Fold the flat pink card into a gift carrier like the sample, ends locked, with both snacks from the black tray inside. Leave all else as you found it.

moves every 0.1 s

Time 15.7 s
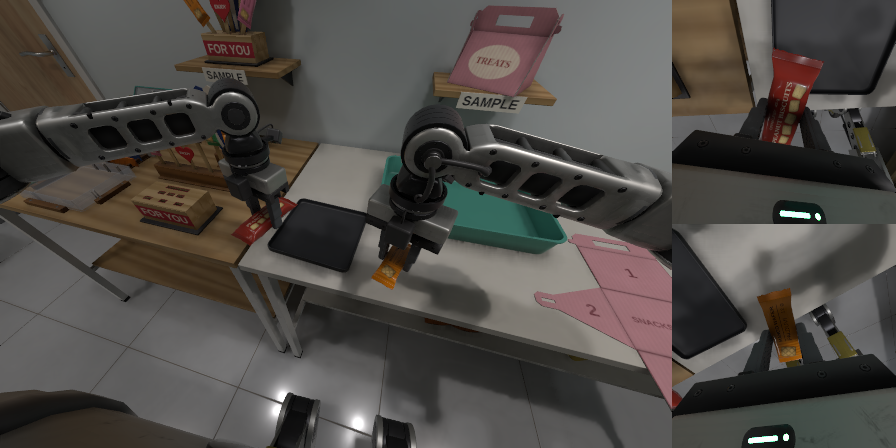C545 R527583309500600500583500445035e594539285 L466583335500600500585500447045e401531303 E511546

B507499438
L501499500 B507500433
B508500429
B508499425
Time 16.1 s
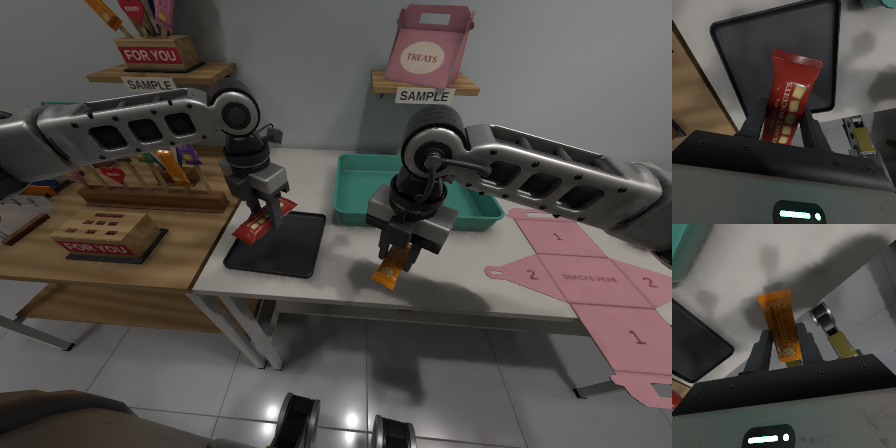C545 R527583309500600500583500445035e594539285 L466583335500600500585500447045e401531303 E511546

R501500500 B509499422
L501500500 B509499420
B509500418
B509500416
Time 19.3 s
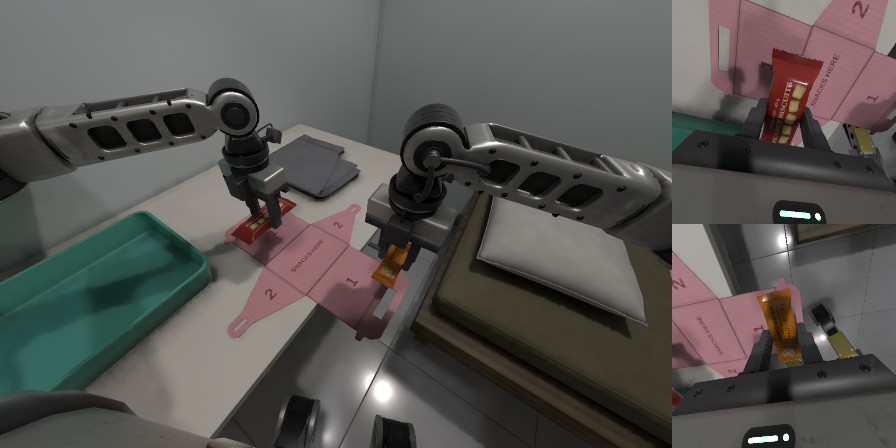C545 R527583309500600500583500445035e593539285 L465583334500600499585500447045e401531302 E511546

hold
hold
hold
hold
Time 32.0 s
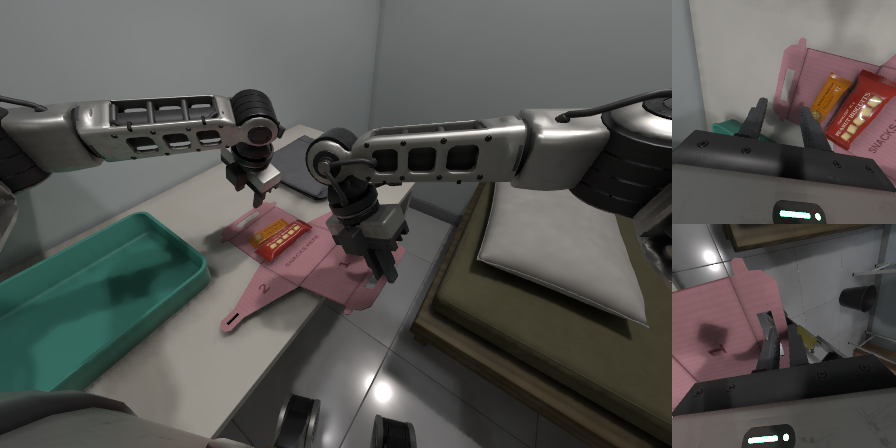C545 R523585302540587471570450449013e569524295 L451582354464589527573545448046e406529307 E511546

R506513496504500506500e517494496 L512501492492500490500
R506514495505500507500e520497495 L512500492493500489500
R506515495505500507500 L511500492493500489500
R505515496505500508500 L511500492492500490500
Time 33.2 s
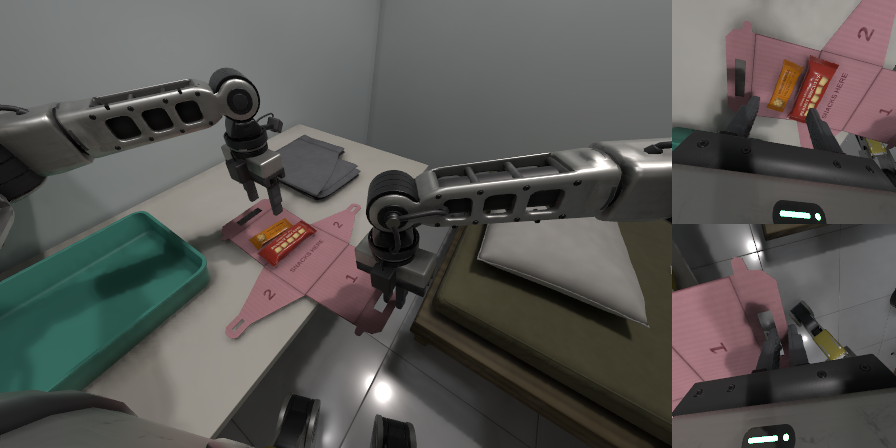C545 R528599298517598488579479443013e586526290 L463582345500600500581500441065e403531305 E511546

L500500500
hold
L500500500500499499497
R500501500501500501500 L499502501501494499497
R501502500 L497504502501486500500
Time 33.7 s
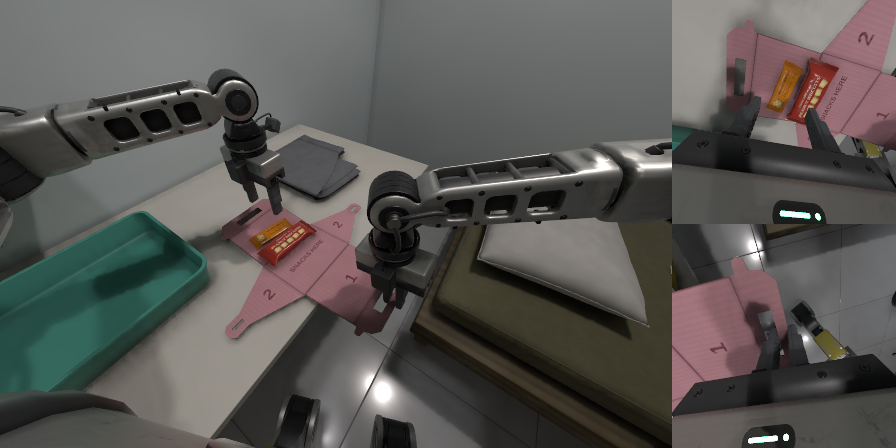C545 R528599298516598488579480443013e587526290 L462582346500600501585500447062e403531304 E511546

R501504500501500502500 L494507504501477501497
R501504500502500503500 L492510506502469500493e496501497
R500504500 L490512507503465500500e495502496
R500503499501500502500 L490511506503464500496e495502496
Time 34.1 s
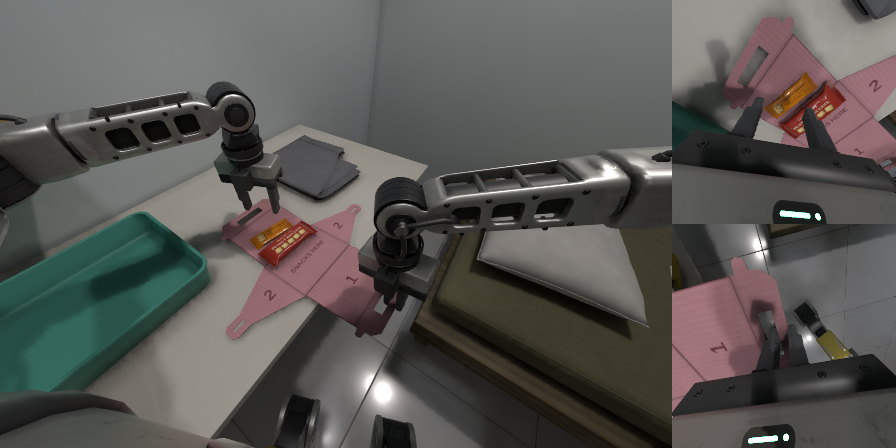C545 R528601298513599490580484442013e589528289 L459587348499600503600501490051e402533303 E511546

R500502500501500501500 L491511506502463500500
L491511506502463500496
L490512506503463501500
L490512506503463501500
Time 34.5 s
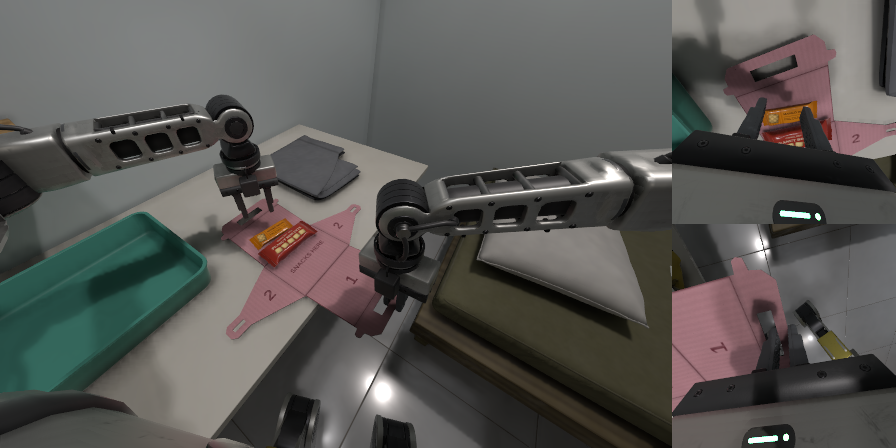C545 R528601298512599491580485442013e589528289 L455592351496600506590501544047e401535303 E511546

L491513505503465500500
L493515504503468500500
L497519502502475501500e503504502
L501521499502482502497
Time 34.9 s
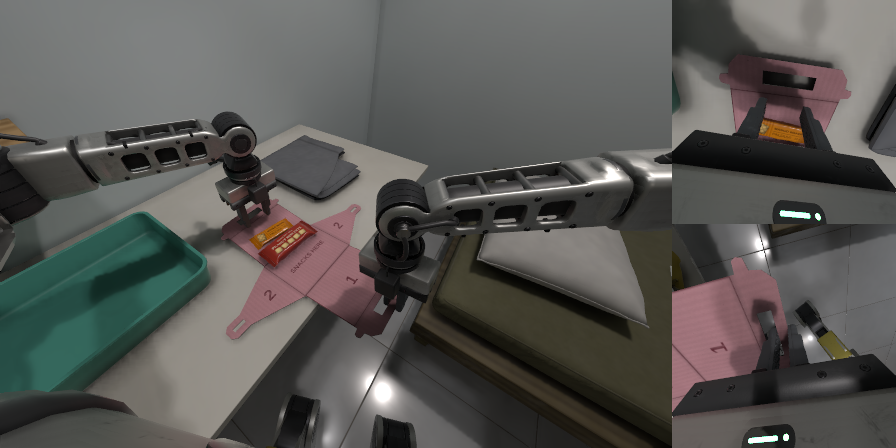C545 R528601298512599491580485442013e589528289 L452599352492599507563500578047e401537303 E511546

L506515496502491502500
L510508492
L514503490500500500500
L515502489499500499500
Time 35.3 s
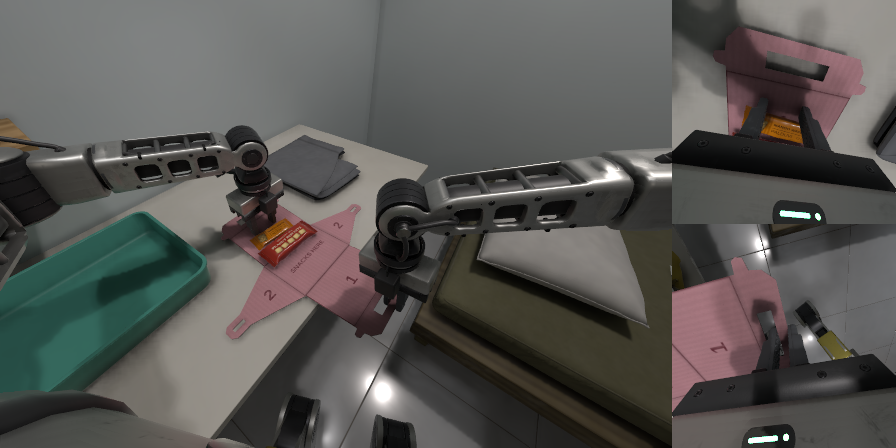C545 R528601298512599491580485442013e589528289 L457603349490599507559500581044e403539304 E511546

L516502489
L515502489499500499500
L515502489
L516503489499500499500
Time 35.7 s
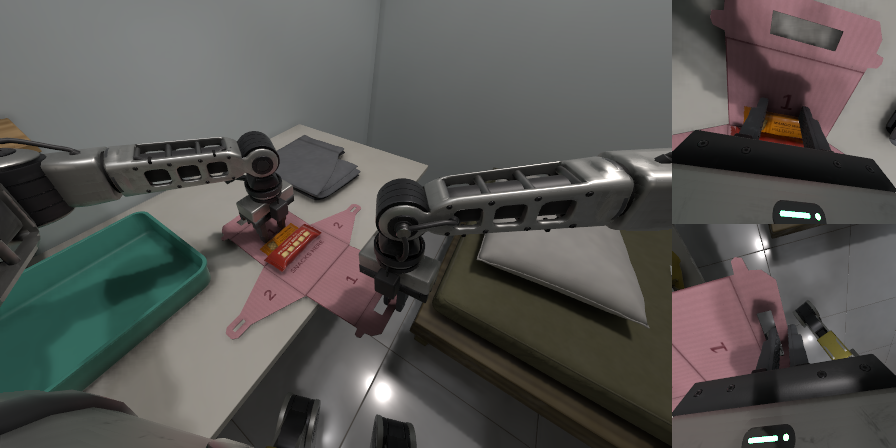C545 R528601298512599491580485442013e589528289 L464604344492599506559500581044e405540305 E511546

L516503489
L515502489
L513502490499500499500
L512502491499500498500
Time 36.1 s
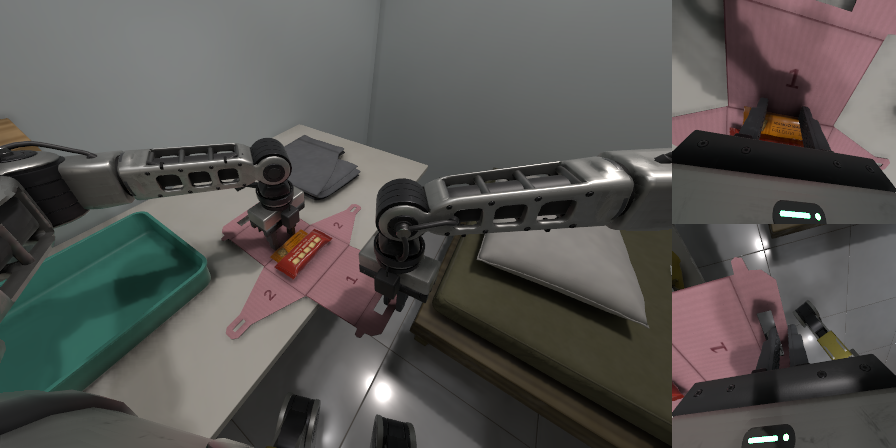C545 R528601298512599491580485442013e589528289 L470605339493600505559500581044e408542307 E511546

L510502493499500498500
L508501494498500498500
L505500496498500498500
L502500499
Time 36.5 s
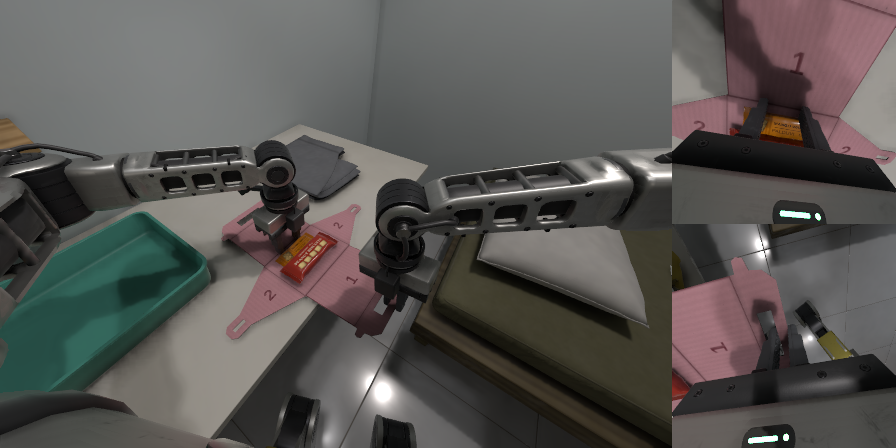C545 R528601298512599491580485442013e589528289 L473605337496600503559500581044e409543307 E511546

hold
hold
R500500500500500500510 L497496503500500499500
R500499500500500500508 L494491506499500498503
R499494500 L489486510498500497500
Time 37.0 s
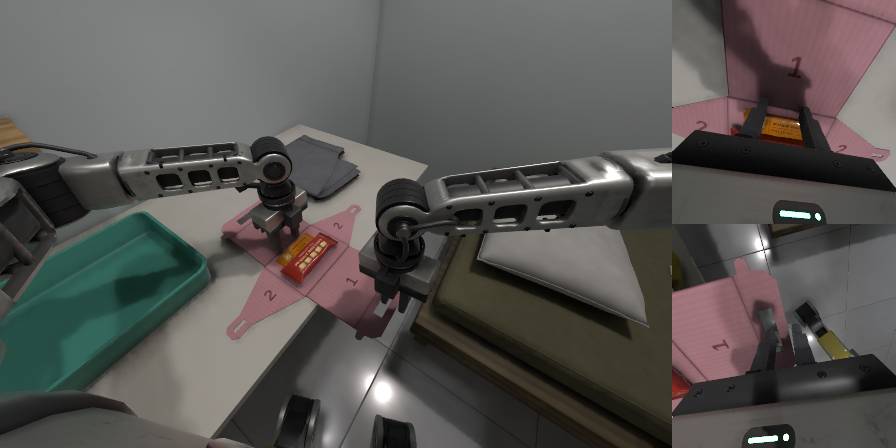C545 R528601298512599491580485442023e589528289 L472604338497600503559500581044e408542307 E511546

R499488501501500501500 L484484513496500495511
R498486502504500505500 L479483516495500493500e486490492
R498486502507500509540 L475485519494500491515
R498488501510500514540 L471488522492500489500
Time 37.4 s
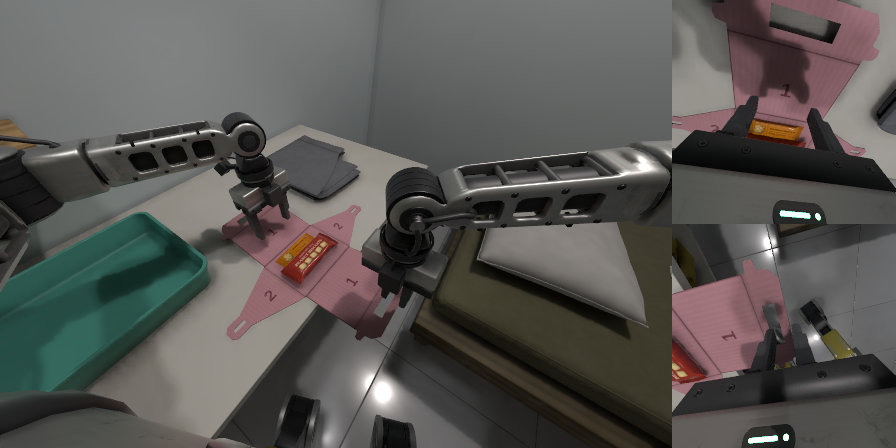C545 R527596299505600497581494442038e593525286 L463597345507600495559500581071e402539303 E511546

R498490501512500517540 L468492523490500488514
R499494501514500520540 L467493523490500487500
R499495501515500522532 L467493523491500487505
R500495500515500522500 L467497524492500488500
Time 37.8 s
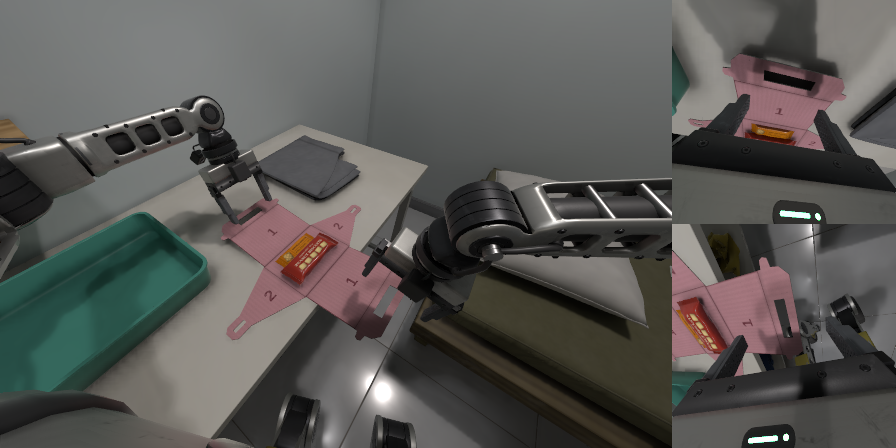C545 R527592299477596517578529444110e609529274 L449593355526595481558500581090e401539302 E511546

R499496501515500521500 L468502524493500490500
R495501504514500519500 L474510520494500492500
R490506507512500517500 L482515514496500494500
R487510509510500514500 L490520506497500496500
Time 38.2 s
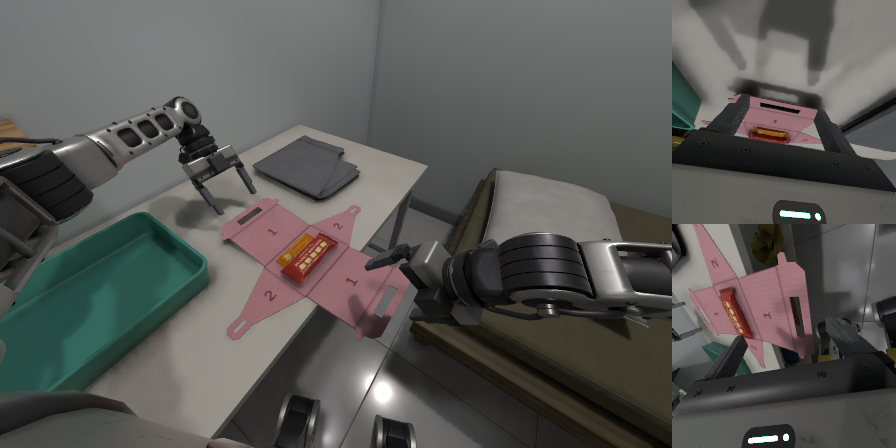C545 R525592300453582534566558452110e619538260 L439595363538588473558500581090e409542307 E511546

R487512510508500511500 L497522501498500498500
R488512509505500507500 L502519499
R490510507503500504500 L504514497
R494506504e497505504 L503507498
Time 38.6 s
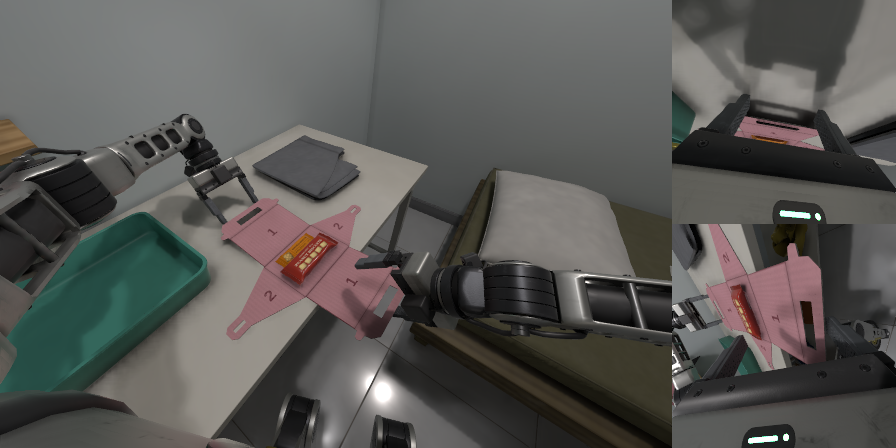C545 R519597305442570542557572459110e618546259 L438604363541586471559500581090e412545308 E511546

Re499499503
hold
L500500500
R500500500
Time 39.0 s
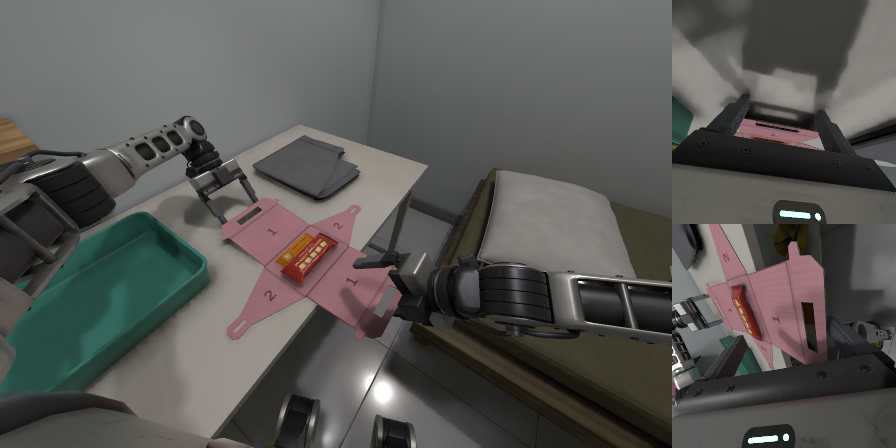C545 R519598305442570542556572459110e618545260 L438605363540587471559500581090e412546308 E511546

R497500502 L503500498
R494501504 L505500495
R494501504 L505500495
R496500504 L505499497
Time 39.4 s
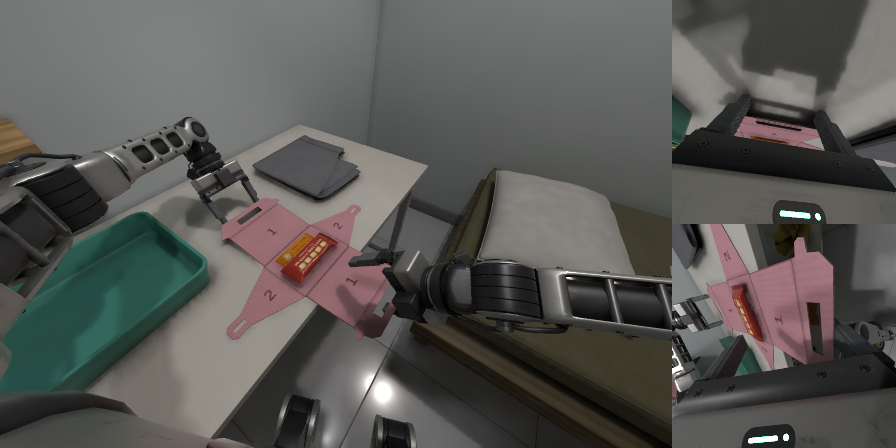C545 R517598306442570542557572459110e616546262 L440605362540587471559500581090e410546307 E511546

R497497503499500499500 L503495499501500501500e495494499
R497493502498500497500 L501491499503500504500
R496487502496500495500 L502485498505500506500
R495483503495500493500 L504480497506500508500
